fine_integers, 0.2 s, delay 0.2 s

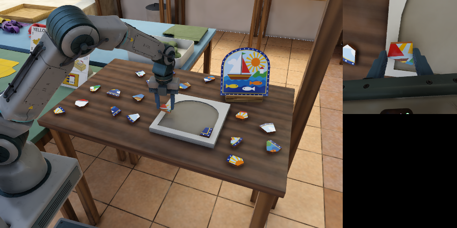R 474 -351 71, 0 1 -100, 11 -99 -1, 46. Base. Camera -323 -623 690, 75 23 -62, 27 -96 -3
47434,-35055,7150,-31292,-1795,37,4627,0,0,0

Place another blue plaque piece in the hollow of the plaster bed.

49392,-45421,6730,-31425,1381,-30,3536,2,0,1
